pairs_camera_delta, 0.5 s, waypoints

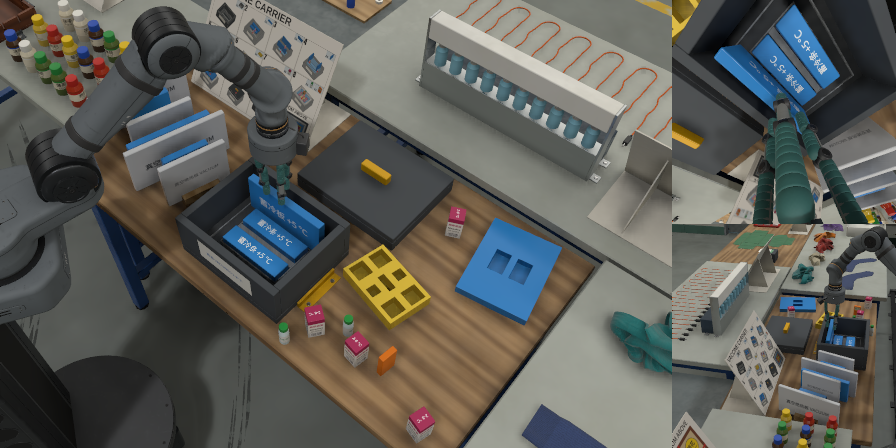R -127 -73 1521, -1 59 81, -65 61 -46, 35. Base. Camera 1345, 2 -59 -81

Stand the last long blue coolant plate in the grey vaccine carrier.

position x=-145 y=-105 z=+58 rotation rx=+0.2 ry=-4.5 rz=-6.1 | base forward=+0 left=+0 turn_left=+0.0
